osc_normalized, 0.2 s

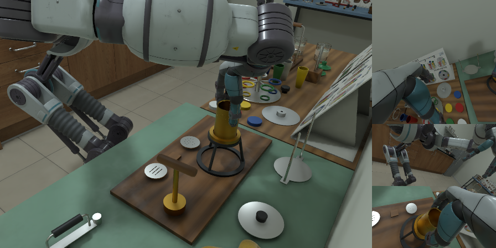R 707 -424 182, 2 1 -100, -35 94 0, 68, tips 21 13 153, 34 102 155, 9 102 155. L 683 -120 344, 0 0 -100, -100 0 0, 119, tips 22 14 152, 30 -130 154, 6 -130 154. Camera 740 -1087 556, -17 82 -55, 97 24 6

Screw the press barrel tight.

[0.000, 0.002, -0.004, 0.000, 0.003, 0.597, -0.16, 0.000, 0.000, 0.000, 0.000, 0.000, 0.000, 0.000, 0.000, 0.000, 0.000, 0.000, 0.000, 0.000, 0.000, 0.000, -1.00, 0.000, 0.000, 0.000, 0.000, 0.000, 0.000, 0.000, 0.000, 0.000]
